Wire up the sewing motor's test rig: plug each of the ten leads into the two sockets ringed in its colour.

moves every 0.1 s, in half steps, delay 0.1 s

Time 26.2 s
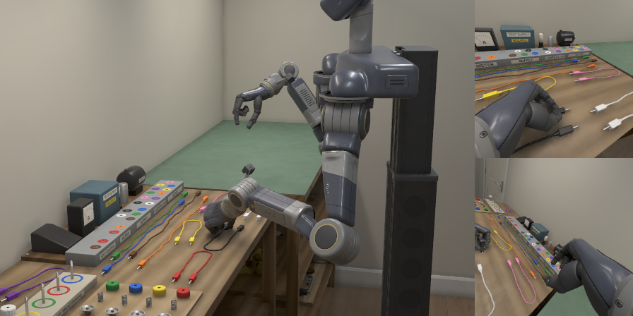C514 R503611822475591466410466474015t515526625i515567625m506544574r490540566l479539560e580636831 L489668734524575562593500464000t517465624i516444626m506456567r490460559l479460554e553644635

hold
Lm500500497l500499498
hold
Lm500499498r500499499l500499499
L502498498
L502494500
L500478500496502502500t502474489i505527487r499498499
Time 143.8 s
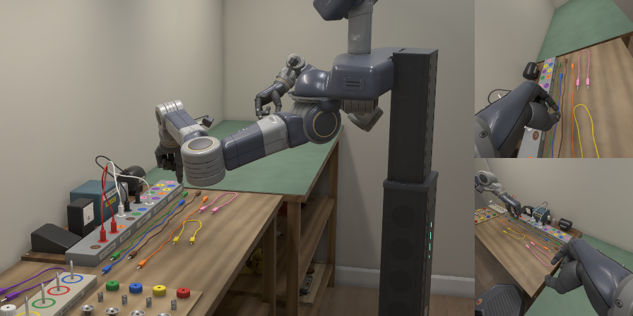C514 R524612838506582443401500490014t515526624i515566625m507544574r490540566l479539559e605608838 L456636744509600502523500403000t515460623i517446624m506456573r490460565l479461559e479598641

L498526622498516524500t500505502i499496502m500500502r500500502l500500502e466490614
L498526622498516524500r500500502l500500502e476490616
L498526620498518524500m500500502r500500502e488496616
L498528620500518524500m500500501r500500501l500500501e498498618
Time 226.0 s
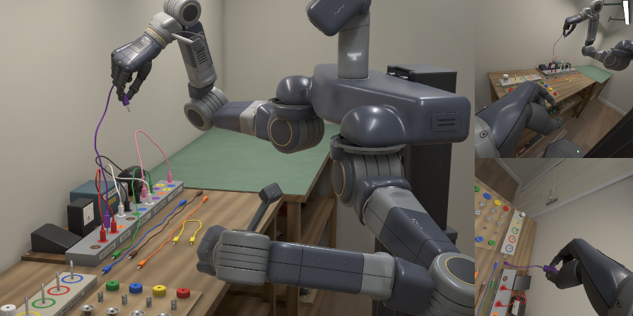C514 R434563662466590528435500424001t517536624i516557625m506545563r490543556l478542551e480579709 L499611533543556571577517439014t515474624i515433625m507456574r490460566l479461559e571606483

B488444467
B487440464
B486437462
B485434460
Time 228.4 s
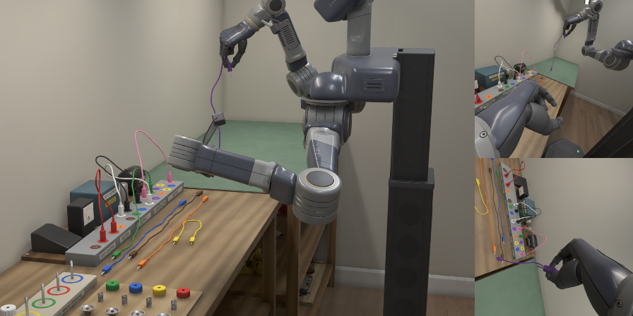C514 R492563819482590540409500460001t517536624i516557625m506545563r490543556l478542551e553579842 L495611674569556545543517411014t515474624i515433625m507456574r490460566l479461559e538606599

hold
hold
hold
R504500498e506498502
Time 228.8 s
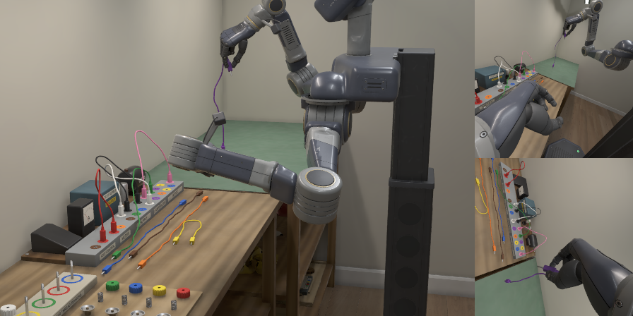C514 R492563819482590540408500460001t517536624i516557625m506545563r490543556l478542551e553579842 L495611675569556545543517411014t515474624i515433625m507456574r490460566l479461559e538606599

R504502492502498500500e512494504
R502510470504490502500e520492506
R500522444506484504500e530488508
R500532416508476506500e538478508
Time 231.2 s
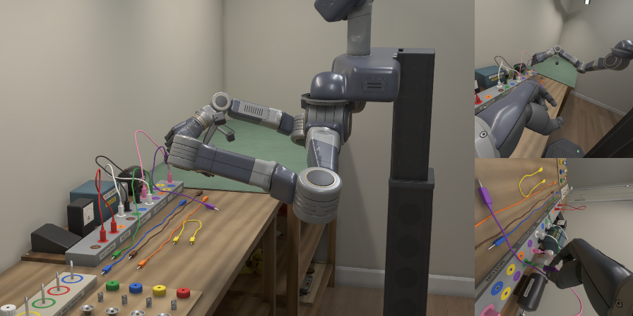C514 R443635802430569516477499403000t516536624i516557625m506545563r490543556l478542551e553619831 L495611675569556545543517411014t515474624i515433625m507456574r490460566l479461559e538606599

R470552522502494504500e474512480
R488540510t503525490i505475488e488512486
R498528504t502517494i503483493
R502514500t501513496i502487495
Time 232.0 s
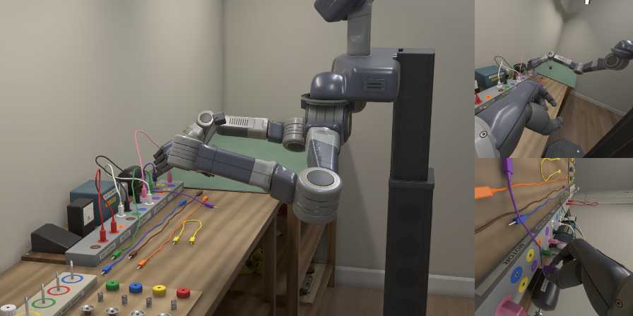C514 R432651810427567512484500401001t517535625i516557625m506545563r490543556l478542551e547623826 L495611675569556545543517411014t515474624i515433625m507456574r490460566l479461559e538606599

hold
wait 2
R504500500500500504500
R506504498502500508500
R506506500504500510500
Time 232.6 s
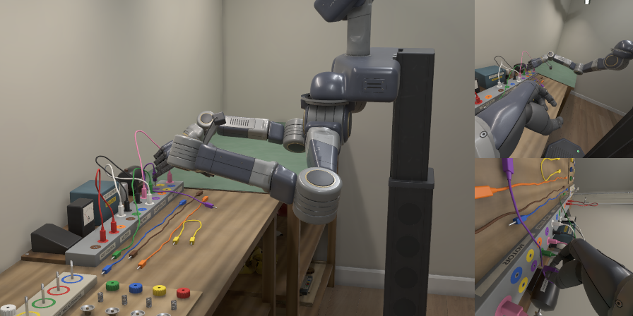C514 R433651810425565512484500401001t517535625i516557625m506545563r490543556l478542551e548623826 L495611675569556545543517411014t515474624i515433625m507456574r490460566l479461559e538606599

R506506500502500510500
R504504500
R502504500
R502508500
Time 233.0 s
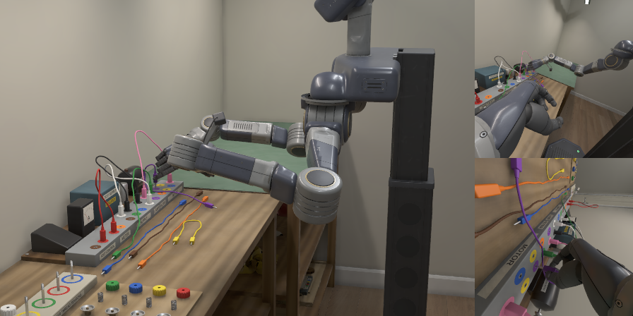C514 R433652810422561513484500401001t517535625i516557625m506545563r490543556l478542551e551627825 L495611675569556545543517411014t515474624i515433625m507456574r490460566l479461559e538606599

R502510500
R502506500
hold
hold
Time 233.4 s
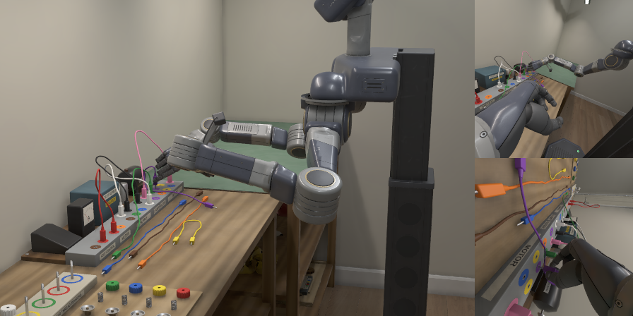C514 R433654810422561513484500401001t517535625i516557625m506545563r490543556l478542551e551627824 L495611675569556545543517411014t515474624i515433625m507456574r490460566l479461559e538606599

hold
hold
R500502502502500484500t502520492i504481492
R498506502502500466500t502523491i504479490
R498510504500500460500t502523491i502477490
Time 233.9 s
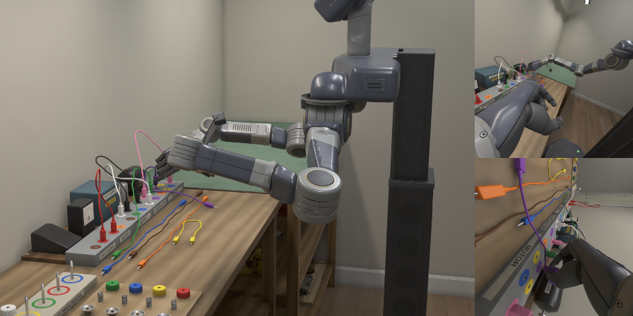C514 R433654810425565513484502401001t517535625i518557625m506545563r490543556l478542551e549625825 L495611675569556545543517411014t515474624i515433625m507456574r490460566l479461559e538606599

R498512508500502462500t505527488i500472485
R500514510500502476500t508532485i504469482
R502514510t509536482i507465479
R506520512t510540478i509462476
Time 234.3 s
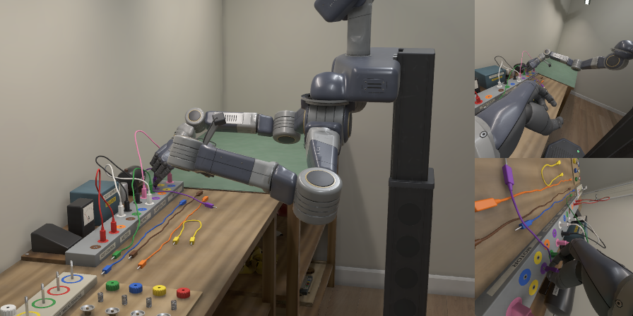C514 R433656810443581513485505401000t514536624i516557625m506545563r490543556l478542551e539616826 L495611675569556545543517411014t515474624i515433625m507456574r490460566l479461559e538606599

R506526514t510544474i510459472e500500500
R504530516t511545472i511457470
R504530518t511543473i511456469
R504524514t508541473
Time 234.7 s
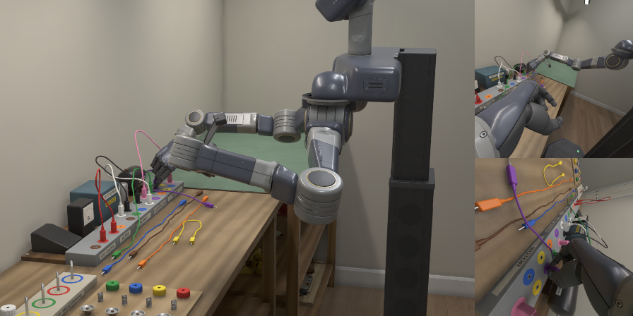C514 R433658811443581513485505401000t514540623i515560626m506545563r490543556l478542551e539615826 L495611674569556545543517412014t515474624i515433625m507456574r490460566l479461559e538606599

R504524512
hold
Rt509537476
hold
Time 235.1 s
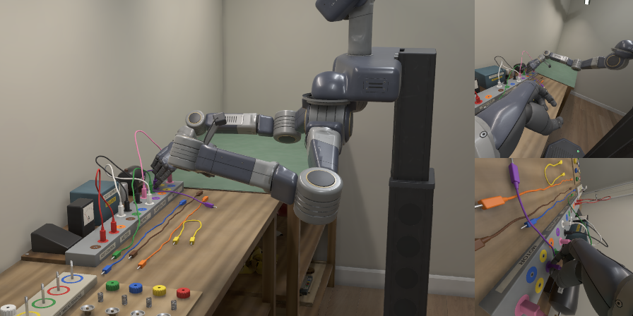C514 R433659812443581513484505401000t512544621i515565626m506545563r490543556l478542551e539616826 L495611675569556545543517412014t515474624i515433625m507456574r490460566l479461559e538606599

hold
Rt505519491i506470489
R502518504t500499500i500499500
R502512500t500499500i500501500
R500506494502500500500t501501500i500500499
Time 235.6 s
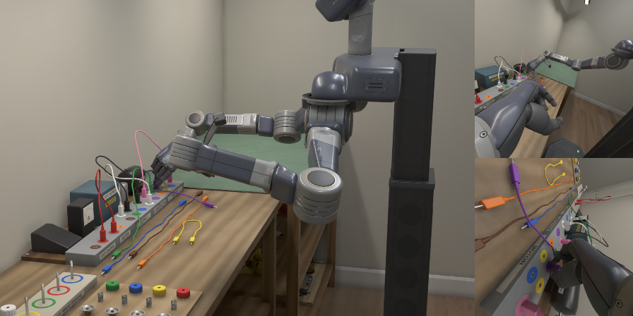C514 R433659812443581513484505401000t511543622i515565626m507545563r490543556l478542551e539616826 L495611675569556545543517411014t515474624i515433625m507456574r490460566l479461559e538606599

R502496490t501501500i500501500
R504488488500500502500t501500499i500503500
R512472488t502490500i500506500m500499504r500498504l500498503
R522458488t502489500i500502500m500499505l500499503
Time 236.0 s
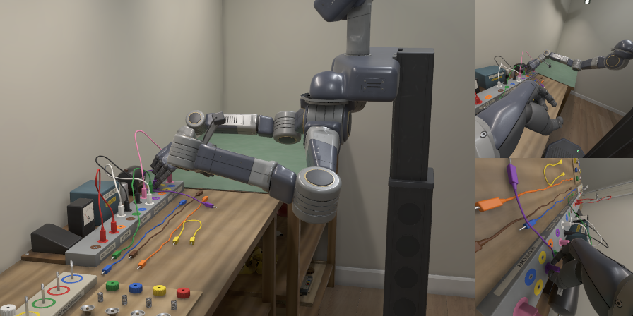C514 R434658811443581513484505401003t512538623i515567626m506545563r490543556l478542551e540616826 L495611675570556545543517411014t515474624i515433625m507456574r490460566l479461559e538606599

R530444488498500498500t503488501i500499500m500500506r500499503l500499504
R532438490496504490500t501493502m500500506r500499505l501498503
R530440490494510478500t501497501m500501504r500499505l501498504e494456520
R528448486492516466500m500500502l501499504
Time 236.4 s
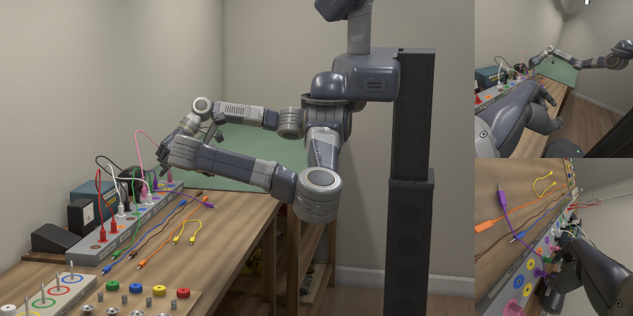C514 R439648808446583513483504402015t515526624i515568626m507545569r490541560l478540555e543614830 L495611675569556545543517411014t515474624i515433625m507456574r490460566l479461559e538606599

R530460482488520458500m500500502r500500502
R536472476484522454500r500500502
R544484472482524454500l500500501
R550492470482522454500m500500501e486484496
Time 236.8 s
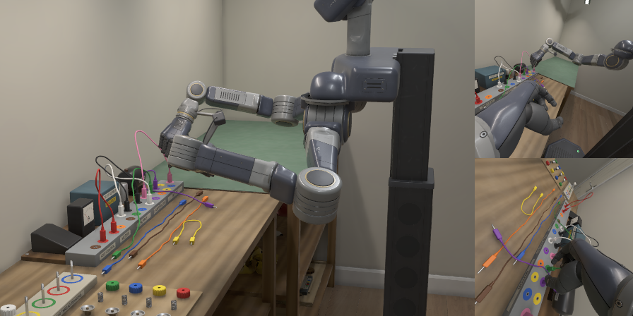C514 R448639804479597510468503405015t515526624i515568626m507544572r490540565l479539559e539603831 L495611675569556545543517411014t515474624i515433625m507456574r490460566l479461559e538606599

R554504470480522454500e492492498
R554514470476524454500m500499501e498508496
R554526472474522454500e502520494
R550536472472522456500e506526494
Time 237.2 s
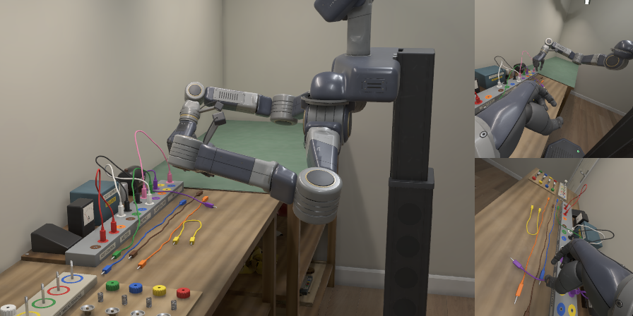C514 R461641796515599494453502412015t515526624i515568626m507544573r490540566l478539559e537602831 L495611675569556545543517411014t515474624i515433625m507456574r490460566l479461559e538606599

R544546476472522458500e508538490
R538554482472520462500m499500501e508546484
R528562488474518468500e504544480
R520564494478514474500e498536480
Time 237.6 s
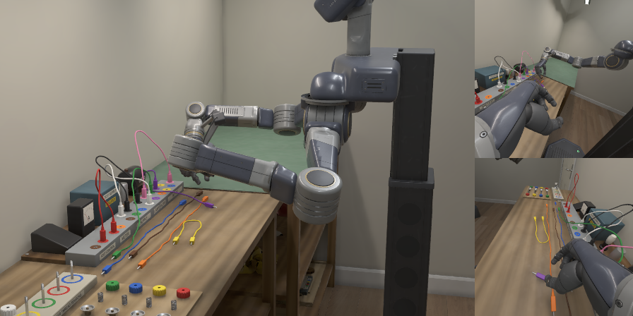C514 R471651790541586469440500420014t515526624i515568626m506543574r490540566l478539559e539611829 L495611675569556545543517411014t515474624i515433625m507456574r490460566l479461559e538606599

R512556496486508484500e496526482
R506542498494504494500
R502522500
R502508500
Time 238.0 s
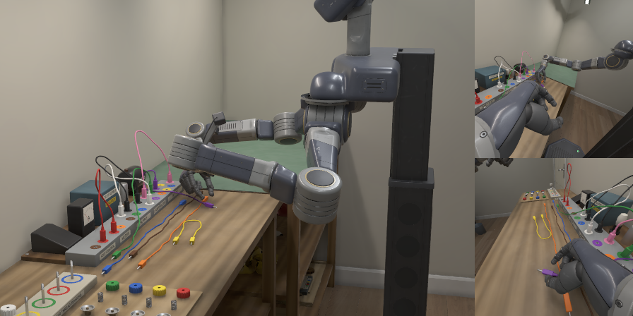C514 R473662789548578459435500424014t515526624i515568626m506543574r490540566l478539559e539617826 L495611675569556545543517411014t515474624i515433625m507456574r490460566l479461559e538606599

hold
hold
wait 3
R502500500
R502504498500500498500t500502501i500498500
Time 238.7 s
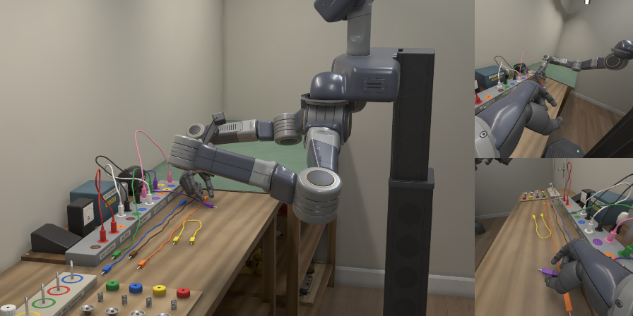C514 R473663789547578459435500424014t515526624i515568626m506543574r490540566l478539559e539617825 L495611675569556545543517411014t515474624i515433625m507456574r490460566l479461559e538606599

R504514492498498498500t501505499i501493498m500500499
R506520488498496496500t500502500i500498500m501500500
R506522492t500506499i500493499m500500499
R504520498t499498501i499502501m500500501
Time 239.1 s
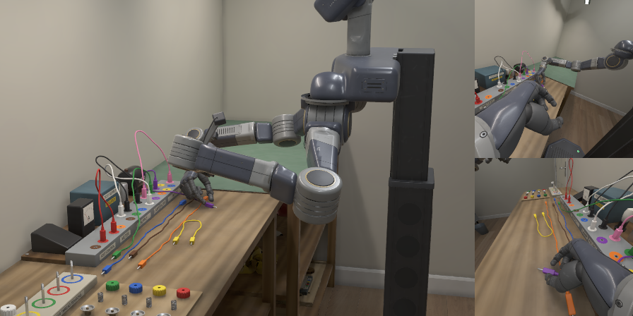C514 R473666787550577460436501423009t516529624i516564625m506543574r490540566l478539559e538618824 L495611675569556545543517411014t515474624i515433625m507456574r490460566l479461559e538606599

R502512500t500499500
R502506500
hold
hold
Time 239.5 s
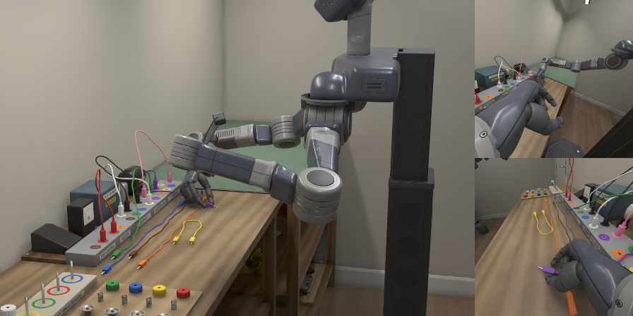C514 R473668787550577459436501423009t516530624i515563625m506543575r490540566l478539559e538619823 L495611675569556545543517411014t515474624i515433625m507456574r490460566l479461559e538606599

Rt499503500i500497500
Ri500496500
R502502500500500500500t499504500i500496500
Rt499503500i500495500
Rt499504500i500495500
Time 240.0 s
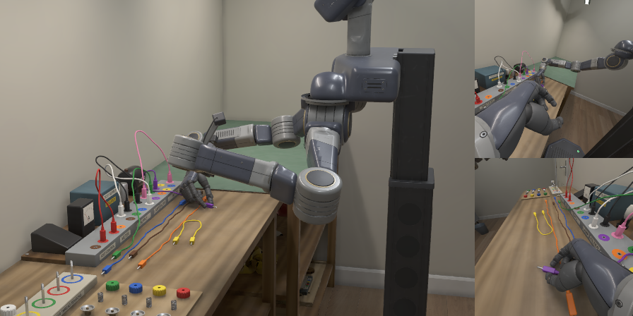C514 R473668787550577459436500423006t516532624i516561626m506543575r490540566l478539559e537619822 L495611675569556545543517411014t515474624i515433625m507456574r490460566l479461559e538606599

Ri501494500
Rt500502500i501493500
Rt500507498i501491497m500500499
Rt501519494i503480492m500500497r500500498l501500498
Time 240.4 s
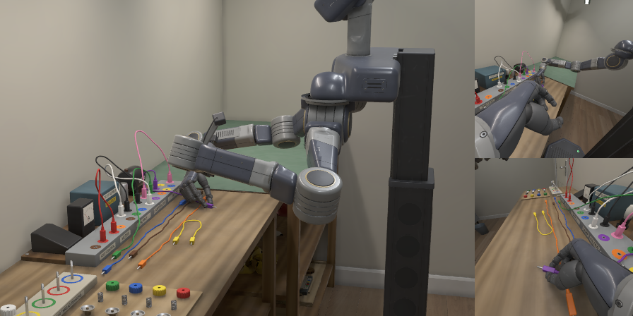C514 R473668787550577459436500423002t516533625i516557627m506543575r490540566l478539559e537619822 L495611675569556545543517411014t515474624i515433625m507456574r490460566l479461559e538606599

Rt503530488i506470485r500500497
Rt503532486i506469484m500500497l501500497
Rm500500497r500500497
Rm500500497r500500497l501500497
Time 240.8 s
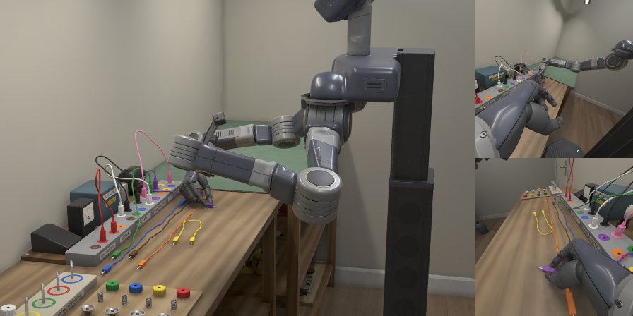C514 R473668788550577459436500423000t516534625i516555626m506543572r490540563l479539557e537619823 L495611675569556545543517411014t515474624i515433625m507456574r490460566l479461559e538606599

Rm500500497
Rm500500497r500500497l500500498
Rm500500497l500500498
hold
Rm500500497r500501498l500501498
hold
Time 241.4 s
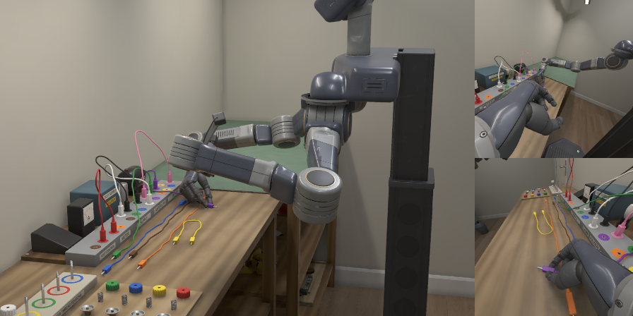C514 R473668788550577459436501423000t516535624i517555626m506544566r490540558l479539553e537619823 L495611675569556545543517411014t515474624i515433625m507456574r490460566l479461559e538606599

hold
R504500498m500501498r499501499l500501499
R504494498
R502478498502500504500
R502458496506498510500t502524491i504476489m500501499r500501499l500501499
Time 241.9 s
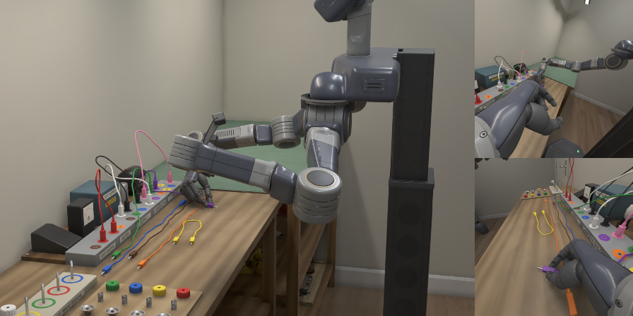C514 R473667787550577460436501423000t516535624i517555626m506545563r490541557l478541551e538619823 L495611675569556545543517411014t515474624i515433625m507456574r490460566l479461559e538606599

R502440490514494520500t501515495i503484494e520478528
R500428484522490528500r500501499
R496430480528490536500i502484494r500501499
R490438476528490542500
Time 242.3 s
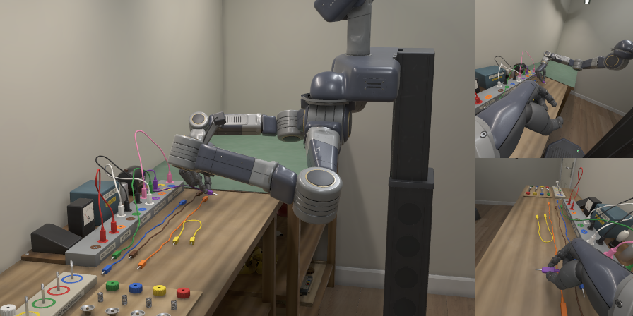C514 R472655785537589473441500420001t514535624i519556626m506545562r490542556l478542551e542615828 L495611675569556545543517411014t515474624i515433625m507456574r490460566l479461559e538606599

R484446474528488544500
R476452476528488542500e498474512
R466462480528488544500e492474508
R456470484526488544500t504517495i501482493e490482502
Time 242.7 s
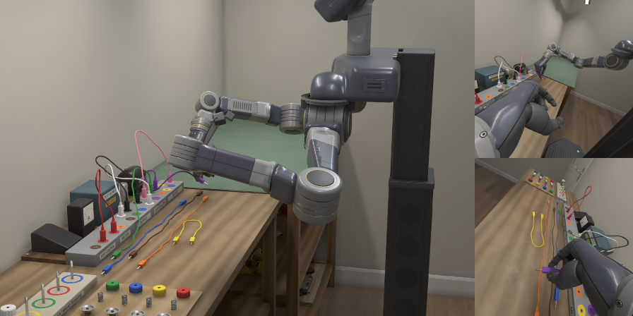C514 R468645781511599493447500415001t514535624i518556626m506545562r490543555l478542550e544610832 L495611675569556545543517411014t515474624i515433625m507456574r490460566l479461559e538606599

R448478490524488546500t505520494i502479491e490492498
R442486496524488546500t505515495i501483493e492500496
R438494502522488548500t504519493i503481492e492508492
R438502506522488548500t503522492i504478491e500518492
